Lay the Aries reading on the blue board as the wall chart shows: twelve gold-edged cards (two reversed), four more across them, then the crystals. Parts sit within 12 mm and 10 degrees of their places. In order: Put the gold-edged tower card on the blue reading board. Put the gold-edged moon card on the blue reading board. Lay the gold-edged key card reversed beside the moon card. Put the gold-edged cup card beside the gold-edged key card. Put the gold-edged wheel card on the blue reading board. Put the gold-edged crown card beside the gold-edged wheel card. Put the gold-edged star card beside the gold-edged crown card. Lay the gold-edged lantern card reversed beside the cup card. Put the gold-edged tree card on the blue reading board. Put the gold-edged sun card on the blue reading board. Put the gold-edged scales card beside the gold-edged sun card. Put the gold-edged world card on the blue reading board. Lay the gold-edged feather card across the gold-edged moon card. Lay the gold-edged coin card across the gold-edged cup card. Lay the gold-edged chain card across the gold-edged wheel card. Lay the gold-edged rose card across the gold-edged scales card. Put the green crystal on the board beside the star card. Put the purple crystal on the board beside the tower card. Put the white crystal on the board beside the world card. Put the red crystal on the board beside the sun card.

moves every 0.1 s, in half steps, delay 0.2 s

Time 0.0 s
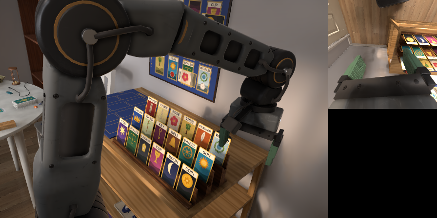C526 R553577360500600500418500557094e478510324

hold
B500500502
B500500508
B499500516
B498500526
B498500534
R499500501 B498500542
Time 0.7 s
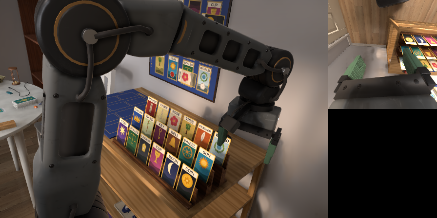C526 R551577362500600500416500555094e477510324

B498500548
B497500555
B497500561
B497500566
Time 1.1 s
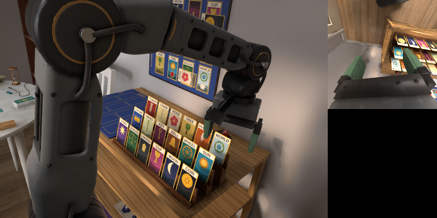C526 R543577372500600500410500544094e474510325

B496500571
B496500576
B496500581
R499500501 B496500584
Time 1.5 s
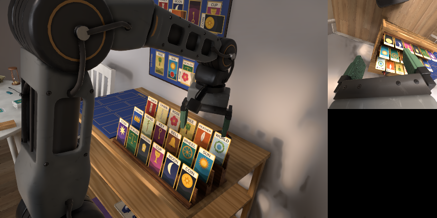C526 R528577386500600500403500526094e469510326

B495500586
B495500588
B495500589
B496500589
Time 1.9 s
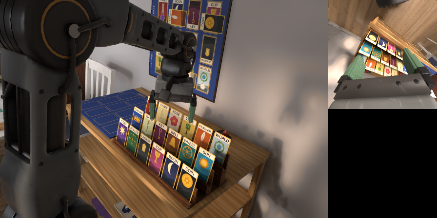C526 R507577398500600500400500502094e463510326

B496500587
B496500586
B495500583
B495500580
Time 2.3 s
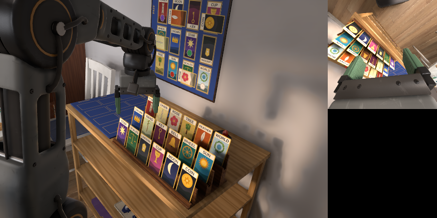C526 R481577405500600500403500477094e458510325

B496500576
B496500571
B497500565
B497500558
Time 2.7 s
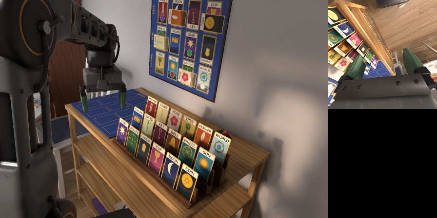C526 R458577406500600500411500455094e453510322

R501500501 B497500552
R501500501 B497500544
B498500538
B498500530
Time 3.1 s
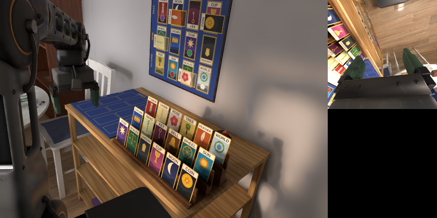C526 R441577403500600500419500441094e450510320

B499500521
B499500512
R501500501 B501500505
B505500501
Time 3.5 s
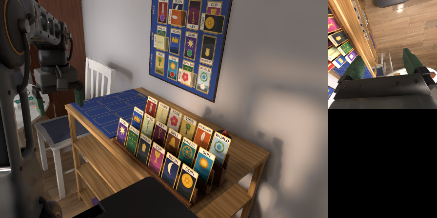C526 R434577401500600500424500435094e449510319

B514500500
B525500499
B536500499
B544500499
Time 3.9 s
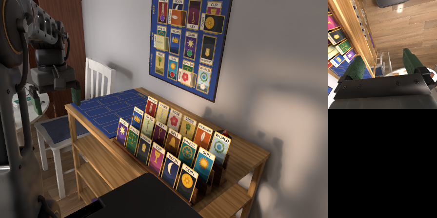C526 R431577403500600500424500434094e445510323

B552500500
R500500500 B559500500
B564500500
B568500501
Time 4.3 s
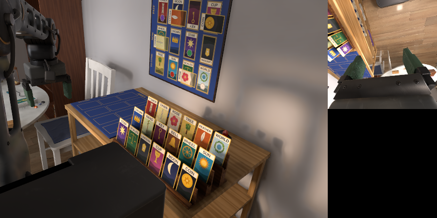C526 R418577418500600500425500434094e432510339

B571500502
B573500502
B571500502
B570500502
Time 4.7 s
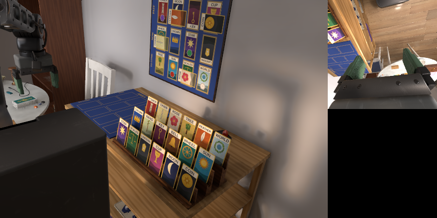C526 R398577439500600500425500434094e412510360

B566500502
B562500502
B555500501
B547500501
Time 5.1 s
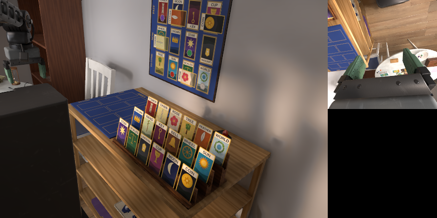C526 R379577461500600500425500434094e394510381

B538500501
B530500501
B520500501
B509500500
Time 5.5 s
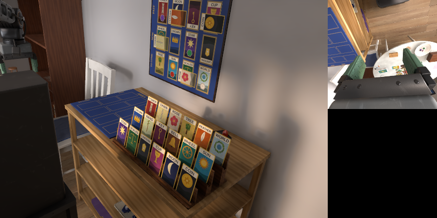C526 R366577474500600500425500434094e382510393

hold
hold
hold
hold
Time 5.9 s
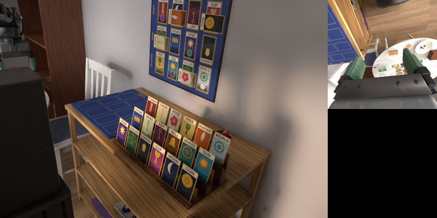C526 R364577477500600500425500434094e381510395

hold
B500500500
B504500491
B512500475
B520499456
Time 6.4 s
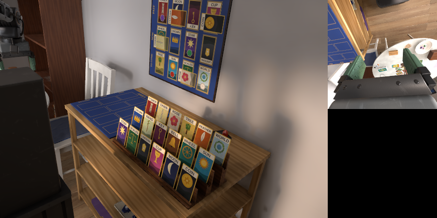C526 R364577477500600500425500434094e381510395

R500502503 B525499444
B526499444
B521499456
B512500474
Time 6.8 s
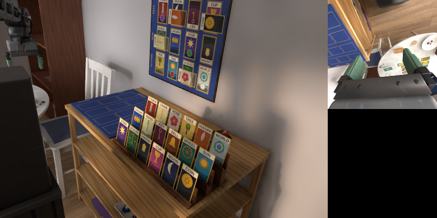C526 R372577486500600500418500443094e378510404

R501498499 B505500487
R500498497 B504500484
B508500467
R500502503 B512499448
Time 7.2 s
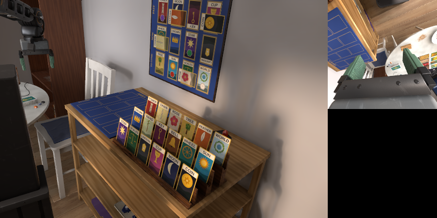C526 R377577491500600500414500450094e377510408

B515499436
R503500500 B517499430
B517499432
B515499437
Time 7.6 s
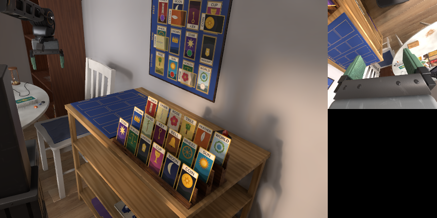C526 R391577495500600500407500463094e379510414

B512499450
B508499466
R499500501 B504500485
B502500493
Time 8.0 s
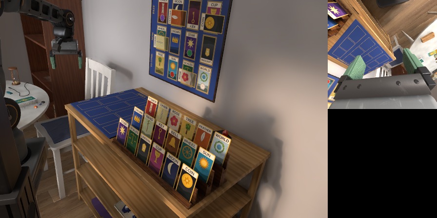C526 R407577498500600500402500479094e381510419

R497498500 B503500491
B506499479
R500500500 B509499467
B511499457
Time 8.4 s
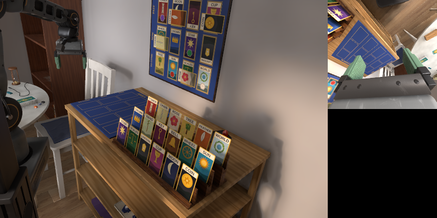C526 R409577499500600500402500482094e381510421

B513499450
R503500500 B516499443
B518499437
B520498431
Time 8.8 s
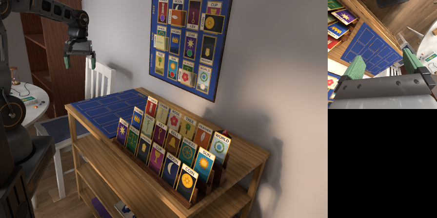C526 R422577499500600500400500495094e384510426

B521498424
B522498421
B523498419
B523498417
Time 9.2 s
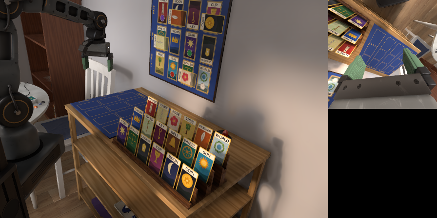C526 R442577497500600500401500516094e390510433

B523498416
B523498417
B523498418
B522498420
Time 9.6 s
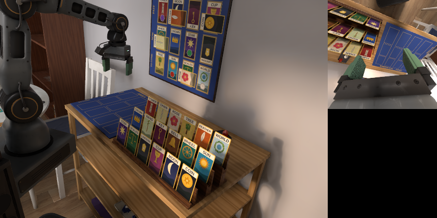C526 R464577488500600500408500539094e398510439

B521498425
B520498430
B518498437
B516498442
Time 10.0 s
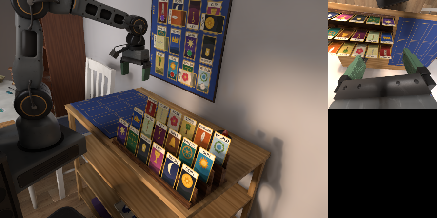C526 R482577476500600500419500559094e406510444

B513498450
B511499459
B509499468
R499500501 B506499476
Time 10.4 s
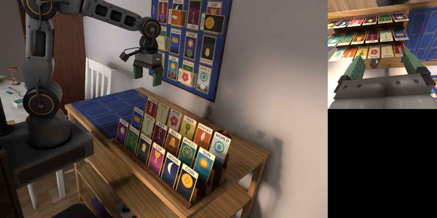C526 R493577466500600500430500571094e412510445

B503499485
R499500501
hold
hold
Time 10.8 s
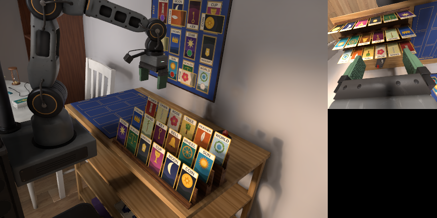C526 R496577461500600500434500575094e414510445

hold
R500502500 B500500500
R500514500e500514500
R500532500e500532500
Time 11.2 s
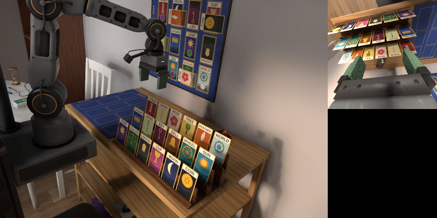C526 R496577462500600500434500575094e414510445

R500546500e500544500
R500552500e501544501
R500550500e501542501
R500544500e500542500
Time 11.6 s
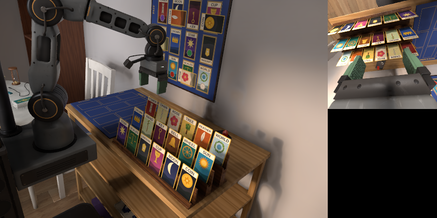C526 R496584462500600500434500575094e414518445

R500536500e499542499
R500520500e497534500
hold
hold
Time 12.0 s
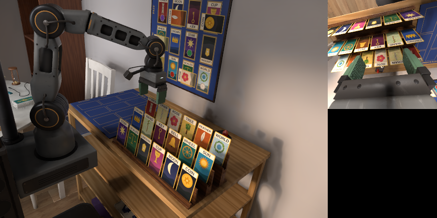C526 R496593462500600500434500575094e414526445

hold
hold
R500502503500502500466
R499498514497510503500
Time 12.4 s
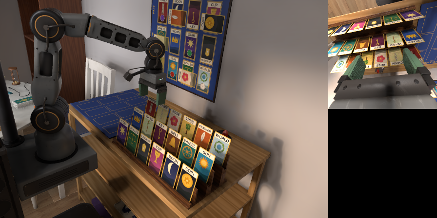C526 R496593462500600500434500575094e414526445

R498494528494520508500
R496496541492532512500
R496500547491542516500
R494504551489552521500
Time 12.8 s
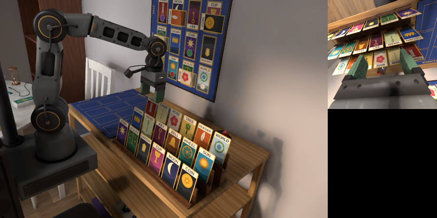C526 R496592467495600497445500583072e417527447

R496508552490560525500
R494510554493562528500
R493510552496562528500
R493508552500564527500
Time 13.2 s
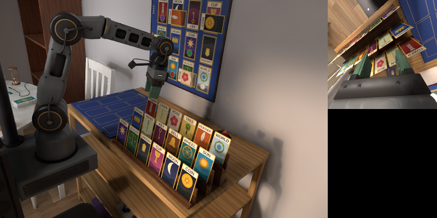C526 R494594477476597495482500598060e427529452

R496508552503564527500
R497508554507564529500
R497508556508562527500
R497506556511560525500
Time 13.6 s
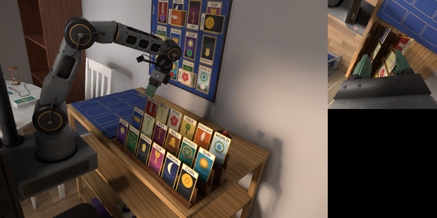C526 R493596489459590511528501596060e435533455

R498508558513556521500
R500512554513550518500
R500516551512542513500
R500522543509532510500
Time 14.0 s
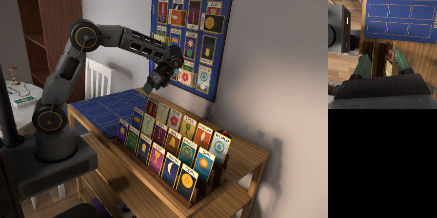C526 R493597500455581536563501578060e438534455

R500524533508522506500
R500518518
hold
R500500500500500500500
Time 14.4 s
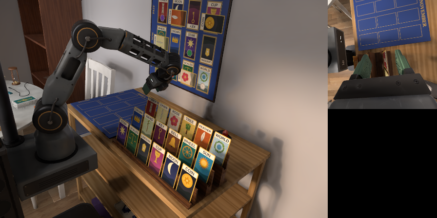C526 R493602507457577548575501566060e439535456

hold
R500504500500500500460
R500522500500500500460
R500540500500500500460
R497544497
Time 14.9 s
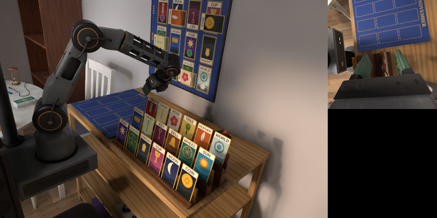C526 R493604507457577548575501566060e439535456

R496540496
R492526494500500500460
R489514491500500500460
R491504492
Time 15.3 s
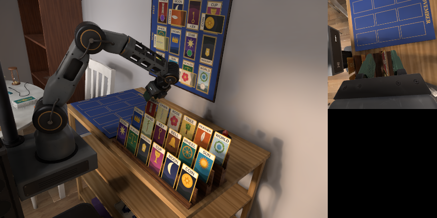C526 R492612507457577548575501566032e441536457

R496502496
hold
R500500500
hold
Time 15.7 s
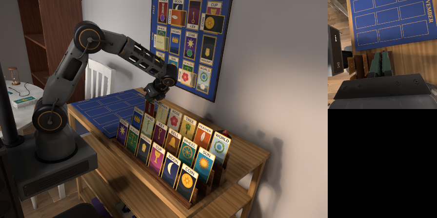C526 R491612506457577548575501566000e440535456

hold
R500480500
R500456500
R500430500
R497420503
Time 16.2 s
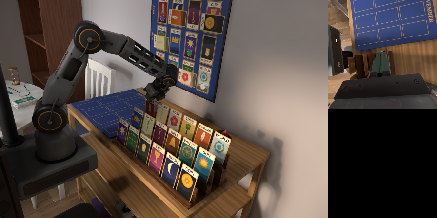C526 R491610506457577548575501566000e439535456

R494422511
R487434522
R479458543
R468482561
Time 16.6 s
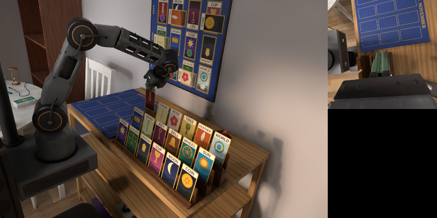C526 R490594507458577548575501566000e434532455

R459506583
R451520598
R446530607499500501500
R446536610
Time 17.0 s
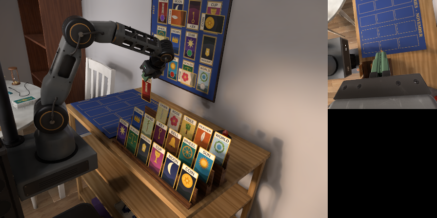C526 R483591521457577548575501566000e431532459

R444540612
R444540612501500501500
R444538614500500503500
R446540613
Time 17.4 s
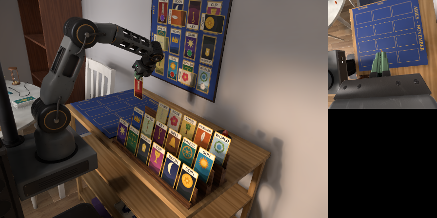C526 R471599544457577547575502566000e432535469

R446540613
R443540613500502500500
R444540612499502501500
R444540612
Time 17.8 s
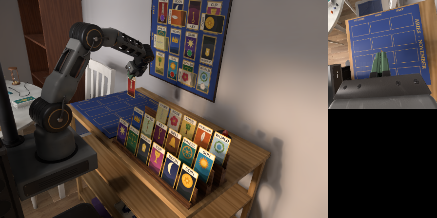C526 R460607567456577546575503566000e432542482

R444542614
R446542613501500501500
R450542603
R455542591
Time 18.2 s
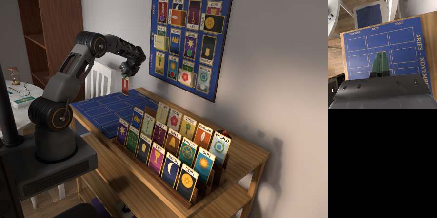C526 R448615591456577546575505566000e431554498

R465544572
R476548551
R488544529500502500500
R493534517
